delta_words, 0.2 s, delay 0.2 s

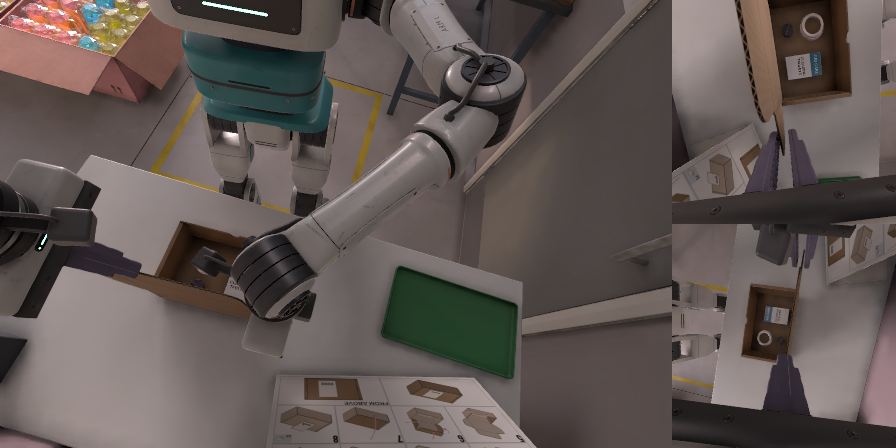R -219 443 120, 13 99 10, -22 12 -97, 0. L -22 564 80, 0 100 0, 22 0 97, 15. Base. Camera 1548, 11 91 40, 99 -12 0

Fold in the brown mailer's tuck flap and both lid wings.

R right 4 down 8 away 23 tipnear 6 tipleft 1 open 1 L left 1 up 1 tipaway 0 close 5 B500500500
